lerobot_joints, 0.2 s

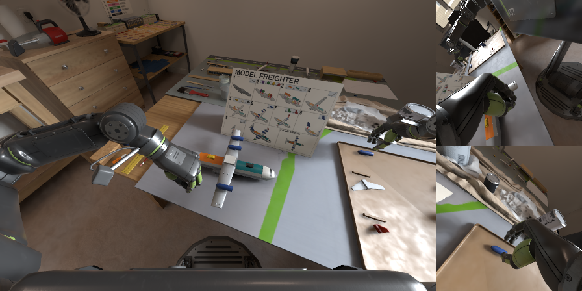R joints 88 80 -96 67 86 -46 11, 491 -642 83, -1 0 -100, 93 -37 -1, 28, tips 15 26 124, 24 68 126, 6 68 125, -10 40 66, -21 39 60. L joints 78 53 -72 133 107 -68 -28, 278 83 151, 0 0 -100, 25 97 0, 0, tips 15 -42 123, 24 -51 125, 6 -50 125, -10 -42 60, -21 -41 54. Torso joints 275. Base. Head 0 49. Camera 99 -2 533, 65 0 -76, 0 -100 0
{"right_j1.pos": 87.7, "right_j2.pos": 80.5, "right_j3.pos": -96.2, "right_j4.pos": 67.1, "right_j5.pos": 86.0, "right_j6.pos": -45.8, "right_j7.pos": 11.5, "right_grip.pos": 29, "right_thumb_x.pos": 14.8, "right_thumb_y.pos": 25.8, "right_thumb_z.pos": 124.5, "right_index_x.pos": 23.7, "right_index_y.pos": 68.2, "right_index_z.pos": 125.7, "right_middle_x.pos": 6.2, "right_middle_y.pos": 68.4, "right_middle_z.pos": 125.3, "right_ring_x.pos": -10.1, "right_ring_y.pos": 40.1, "right_ring_z.pos": 66.3, "right_little_x.pos": -21.5, "right_little_y.pos": 39.0, "right_little_z.pos": 59.7, "left_j1.pos": 78.3, "left_j2.pos": 52.9, "left_j3.pos": -72.1, "left_j4.pos": 132.8, "left_j5.pos": 107.2, "left_j6.pos": -67.6, "left_j7.pos": -27.7, "left_grip.pos": 0, "left_thumb_x.pos": 15.2, "left_thumb_y.pos": -42.0, "left_thumb_z.pos": 123.5, "left_index_x.pos": 24.0, "left_index_y.pos": -50.5, "left_index_z.pos": 125.2, "left_middle_x.pos": 5.7, "left_middle_y.pos": -49.7, "left_middle_z.pos": 125.0, "left_ring_x.pos": -10.0, "left_ring_y.pos": -41.8, "left_ring_z.pos": 60.3, "left_little_x.pos": -21.4, "left_little_y.pos": -40.6, "left_little_z.pos": 54.4, "t1.pos": 275.3, "forward.pos": 0.0, "left.pos": 0.0, "turn_left.pos": 0.0, "pan.pos": -0.1, "tilt.pos": 49.3}

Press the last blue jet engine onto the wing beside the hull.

{"right_j1.pos": 88.1, "right_j2.pos": 79.9, "right_j3.pos": -99.2, "right_j4.pos": 66.2, "right_j5.pos": 87.8, "right_j6.pos": -43.6, "right_j7.pos": 10.5, "right_grip.pos": 29, "right_thumb_x.pos": 15.0, "right_thumb_y.pos": 26.2, "right_thumb_z.pos": 124.5, "right_index_x.pos": 23.6, "right_index_y.pos": 67.5, "right_index_z.pos": 125.7, "right_middle_x.pos": 6.1, "right_middle_y.pos": 68.7, "right_middle_z.pos": 125.3, "right_ring_x.pos": -10.1, "right_ring_y.pos": 40.1, "right_ring_z.pos": 66.8, "right_little_x.pos": -21.5, "right_little_y.pos": 39.2, "right_little_z.pos": 59.0, "left_j1.pos": 77.9, "left_j2.pos": 52.9, "left_j3.pos": -72.3, "left_j4.pos": 132.8, "left_j5.pos": 106.8, "left_j6.pos": -67.4, "left_j7.pos": -27.8, "left_grip.pos": 0, "left_thumb_x.pos": 15.1, "left_thumb_y.pos": -44.3, "left_thumb_z.pos": 122.3, "left_index_x.pos": 23.4, "left_index_y.pos": -48.2, "left_index_z.pos": 124.2, "left_middle_x.pos": 5.4, "left_middle_y.pos": -48.8, "left_middle_z.pos": 124.0, "left_ring_x.pos": -10.1, "left_ring_y.pos": -41.7, "left_ring_z.pos": 60.4, "left_little_x.pos": -20.9, "left_little_y.pos": -40.7, "left_little_z.pos": 54.3, "t1.pos": 278.1, "forward.pos": -0.1, "left.pos": -0.2, "turn_left.pos": 0.0, "pan.pos": -0.1, "tilt.pos": 49.3}
